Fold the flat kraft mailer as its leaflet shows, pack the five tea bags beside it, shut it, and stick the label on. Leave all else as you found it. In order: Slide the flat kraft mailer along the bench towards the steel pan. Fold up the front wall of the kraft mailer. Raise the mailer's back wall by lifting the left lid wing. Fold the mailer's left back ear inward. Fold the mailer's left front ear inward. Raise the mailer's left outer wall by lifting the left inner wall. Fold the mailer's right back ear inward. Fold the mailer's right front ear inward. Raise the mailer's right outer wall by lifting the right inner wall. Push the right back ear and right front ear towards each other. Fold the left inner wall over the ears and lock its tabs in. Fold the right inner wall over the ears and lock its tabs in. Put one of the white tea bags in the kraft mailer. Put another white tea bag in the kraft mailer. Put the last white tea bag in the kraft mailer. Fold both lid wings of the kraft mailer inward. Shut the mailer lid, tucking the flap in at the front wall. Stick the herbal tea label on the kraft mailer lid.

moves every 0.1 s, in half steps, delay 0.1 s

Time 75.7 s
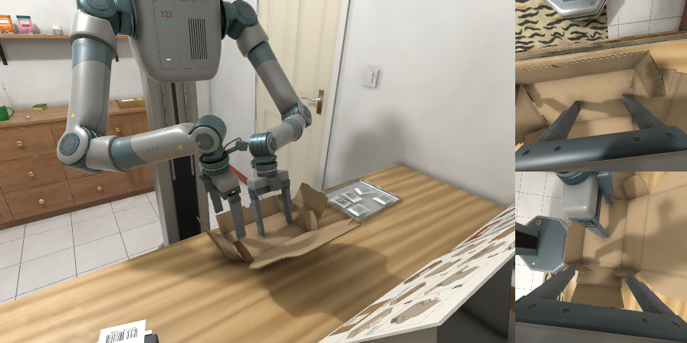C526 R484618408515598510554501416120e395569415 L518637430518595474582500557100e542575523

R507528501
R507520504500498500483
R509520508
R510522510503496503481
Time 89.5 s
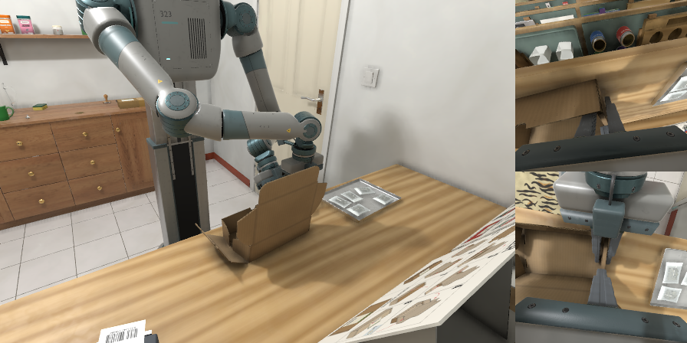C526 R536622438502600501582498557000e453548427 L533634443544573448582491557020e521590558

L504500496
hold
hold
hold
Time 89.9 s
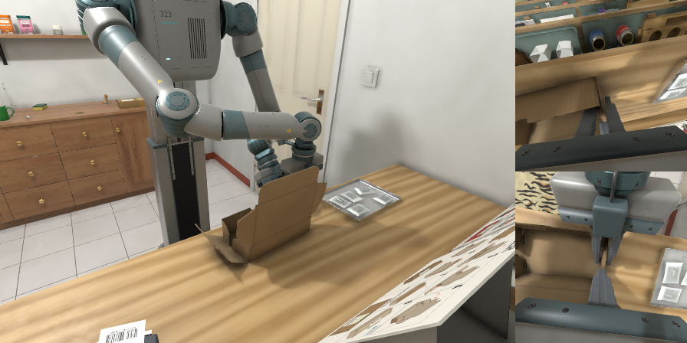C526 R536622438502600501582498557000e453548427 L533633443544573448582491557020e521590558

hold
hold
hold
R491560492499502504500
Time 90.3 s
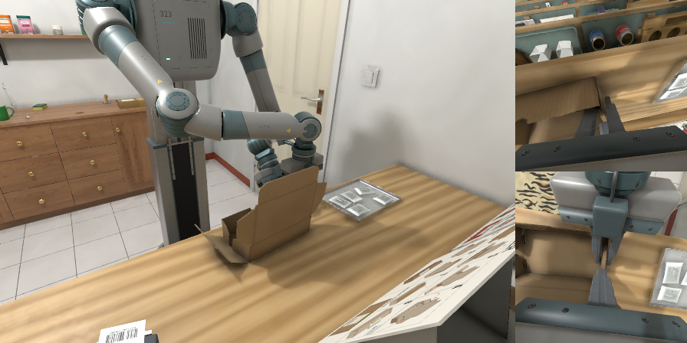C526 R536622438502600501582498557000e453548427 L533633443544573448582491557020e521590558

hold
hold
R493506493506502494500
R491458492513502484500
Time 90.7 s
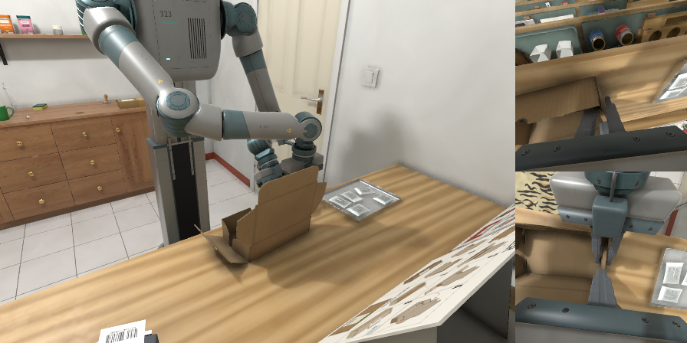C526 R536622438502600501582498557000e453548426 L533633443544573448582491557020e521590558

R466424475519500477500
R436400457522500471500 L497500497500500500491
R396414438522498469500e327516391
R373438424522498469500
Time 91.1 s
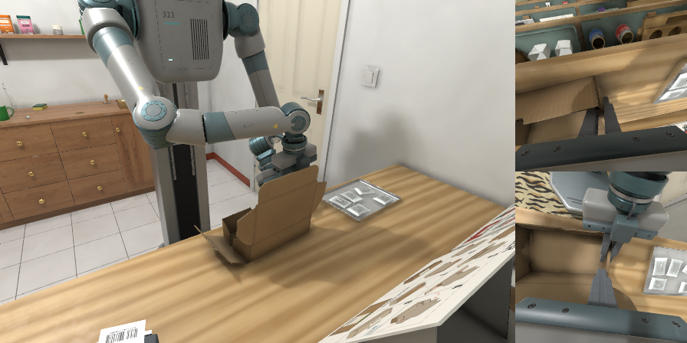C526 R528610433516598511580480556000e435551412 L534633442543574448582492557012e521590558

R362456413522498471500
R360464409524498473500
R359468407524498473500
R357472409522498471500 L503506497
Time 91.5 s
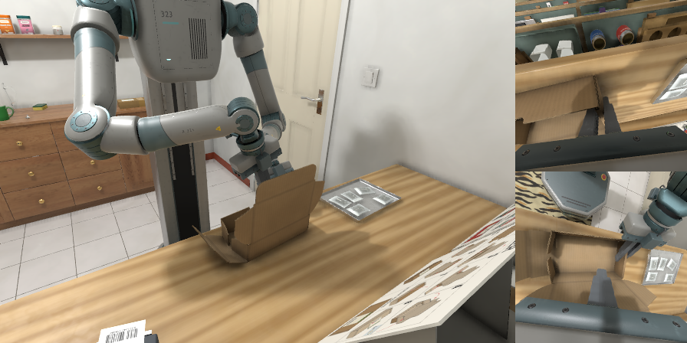C526 R506603419531592523575461554000e403553401 L533633442543574448582492557011e521590558

R357482406522498471500
R359494404522500471500
R361514402522500471500
R367532401522500471500
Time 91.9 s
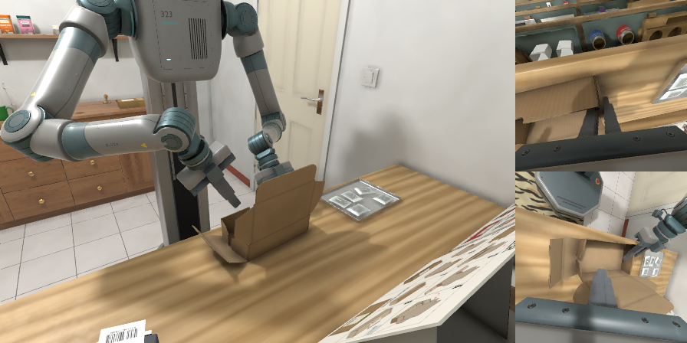C526 R483600405545582534567443548000e372553400 L533633442543574448582492557011e521590558

R383554408519498474500
R403570419517500477500
R441588448510500484500
R477600478
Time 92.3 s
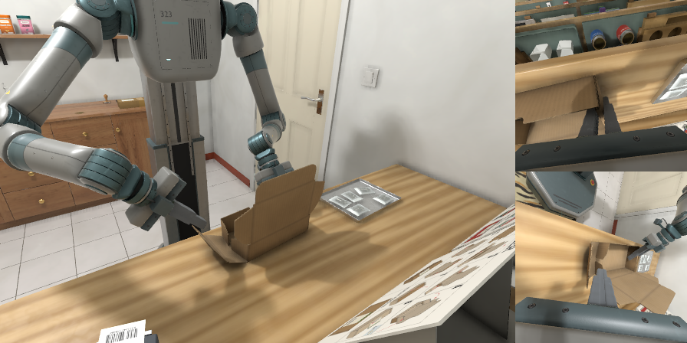C526 R466609392555572542558430542000e358554404 L533633442543574448582492557011e521590558

R504608499
R516606510500500500500
R514580508
hold
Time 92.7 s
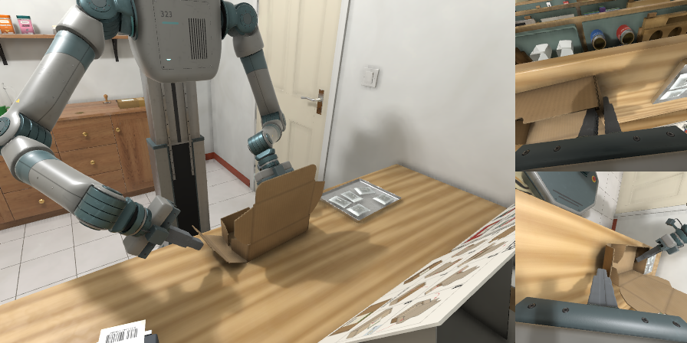C526 R467625393557570543557429542000e362561408 L533633442543574448582492557011e521590558

R504522499
hold
hold
hold
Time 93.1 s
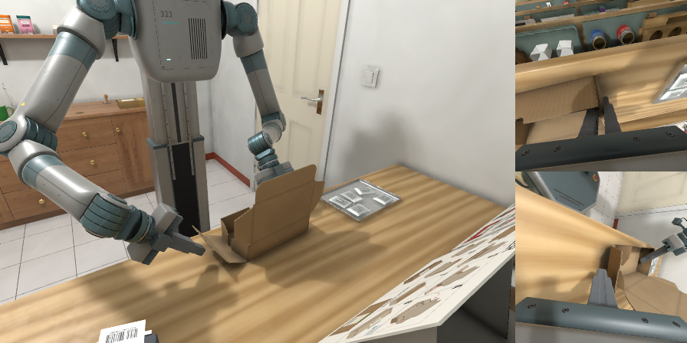C526 R467627393556571543557429542000e363561409 L533633442543574448582492557011e521590558

hold
hold
L501504501
hold
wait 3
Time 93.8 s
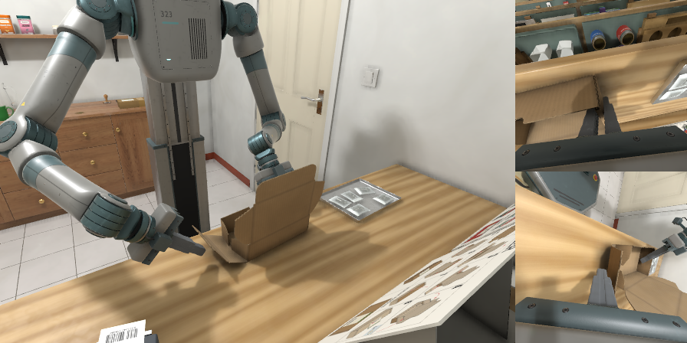C526 R467627393556571543557429542000e363561409 L533633442543573448582492557011e521590559

R521504512500498500500
R537504528500498500530e499502501
R544500532
R539498526499500499540
R541500526489512492530
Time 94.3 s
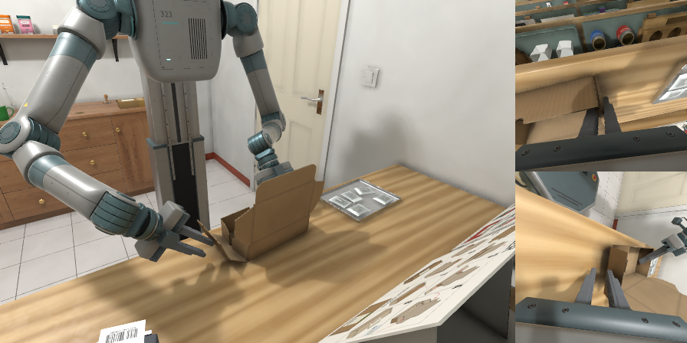C526 R472626397556571543557429542044e365562409 L533633442543573448582492557012e521590559

R550504532479524485500
R556500537476532482500
R554492539477532481500
R550484537479528482500
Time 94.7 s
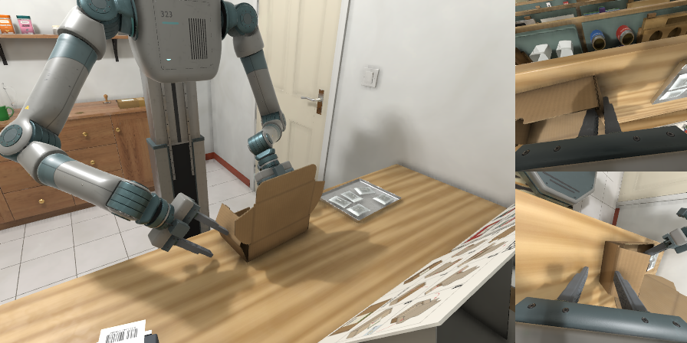C526 R479626402565570529557430543060e360566415 L533633442543573448582492557012e521590559

R549478533481524485500
R547476532481522485500
R547482535480522486493
R536494526472518498500
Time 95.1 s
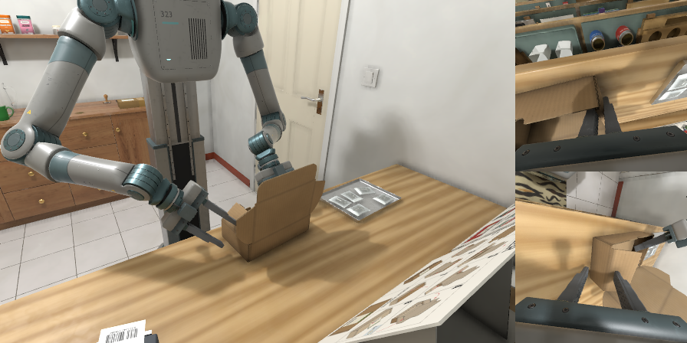C526 R486622407574566511557430543058e357571422 L534633443543574448582492557012e522590559

R520506514462516513494
R511512503455514526500 L500504497
R506518497450514532495
R503520494448514533500
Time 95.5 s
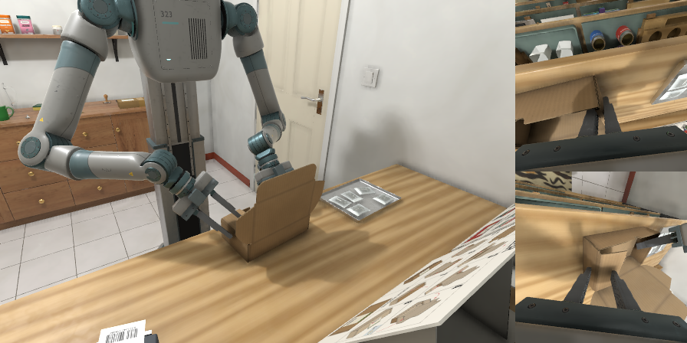C526 R489622410570571491565443551042e362578430 L533633443543574448582492557012e521590559

R504520496448512533495
R501522496448510533500
R501524496450506535496
R500530494452504535500
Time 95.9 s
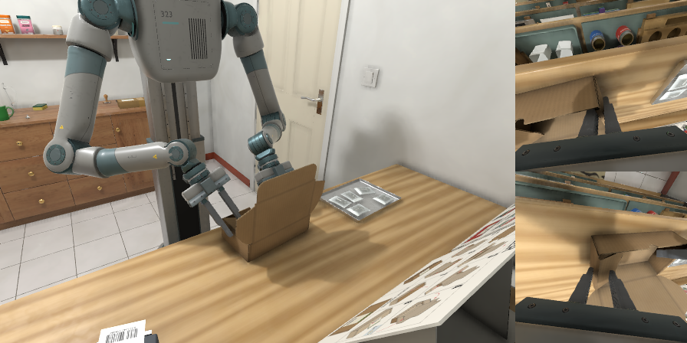C526 R489624410555576465576472559034e371585438 L533633443543574448582492557012e521590559

R501536496458502535500
R499546496471502524500e532516528
R499552496485502516500
R491544494492500511500
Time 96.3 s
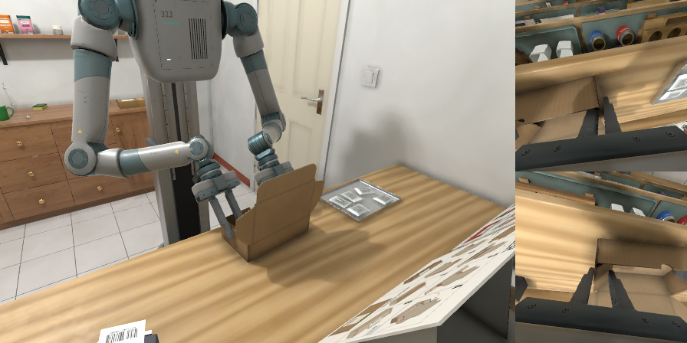C526 R489628410542574448579497561033e378587442 L533633443543574448582492557012e521590558

R487530493493500510489
R483516492492500511500
R481512490492500514480 L501504499501500499518
hold
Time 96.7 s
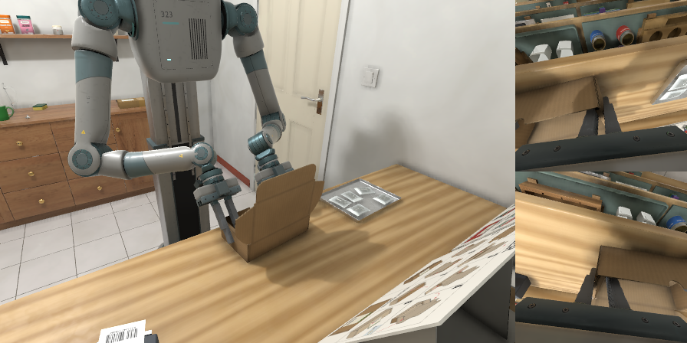C526 R488632409539574445579503561016e378587443 L533633443543574448582492557013e521590559

hold
R494508494496502507500
R497508494497502506497 L503498497501500501500
L503462497510498510500
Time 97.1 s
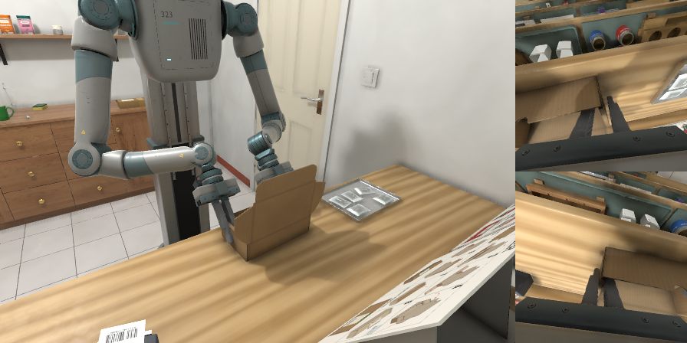C526 R487632409538574444579506561010e379588443 L533633442544574448582491557030e521590558

L501422496520496520500e529490456
L493394490529494528500e531488416
L477394481534496533500e522486385
L447424457536496535500e492490359
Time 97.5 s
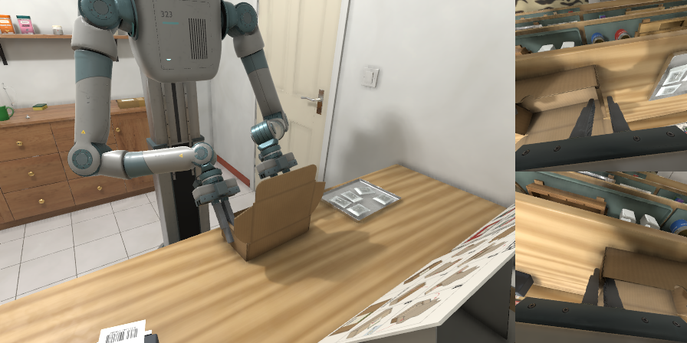C526 R487632409538574444579505561010e378587443 L533621442537582457581494558030e526588546

L418460435536496535500e462492341
L396490418536494535500e438488337
L388502411536494535500
L388506405534496533500
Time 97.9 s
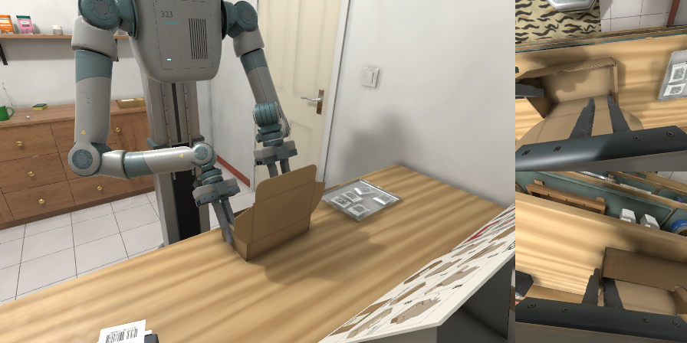C526 R487632409538574444579505561010e378587443 L520614432521594475580498560030e518586520

L391508403534498531470
L394508400530498526500
L398512401526498522500
L408528408519500515500
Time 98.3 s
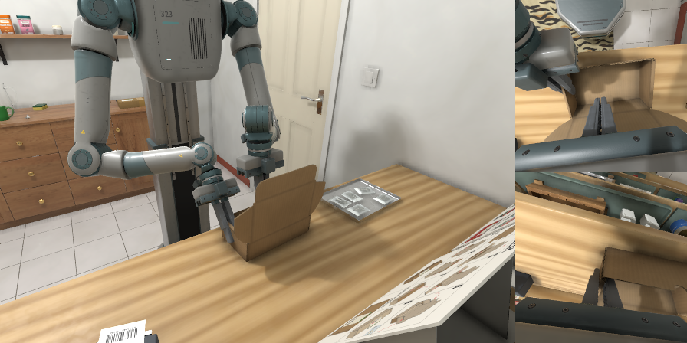C526 R487632409538574445579505561010e378587443 L503615417505600493579500561000e507578496

L424544420
L450550446
L476548471
L496542490
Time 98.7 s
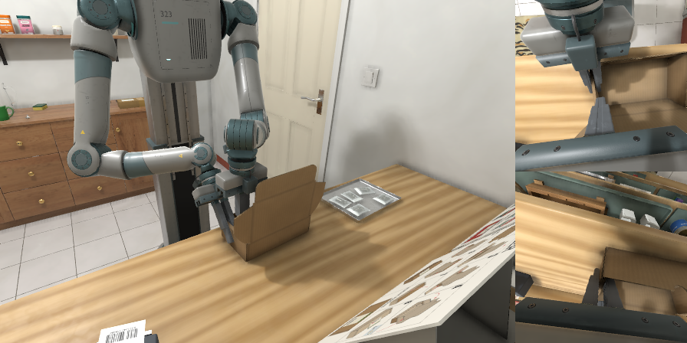C526 R487632409538574445579505561010e378587443 L491620406500600500579500561000e499572486

L504538499
R500512497 L507546498
R500518497 L508554500
R500524497 L508560500
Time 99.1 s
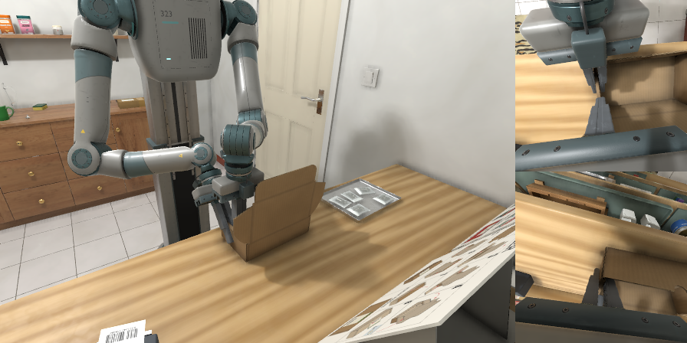C526 R487632409538574444579505561010e379587443 L490622405500600499580501561000e499572485

R500526497 L508564500
R500524497
L506560500
hold
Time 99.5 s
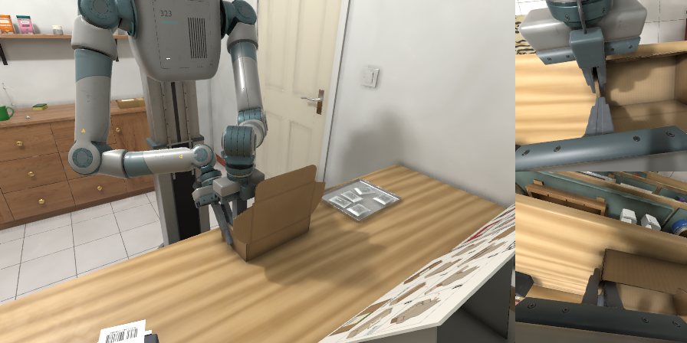C526 R487633409538574444579505560010e379587443 L491622405500600499580501561000e499572485

R500522497499500507520
hold
hold
L510560501
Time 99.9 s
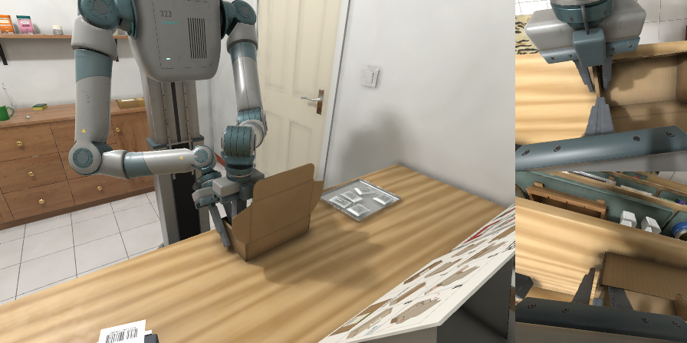C526 R486635409537574444579506561030e379588443 L490622405499600499580501561000e499572485

R501506496497500503500
R503496494
R503488494
R504486496
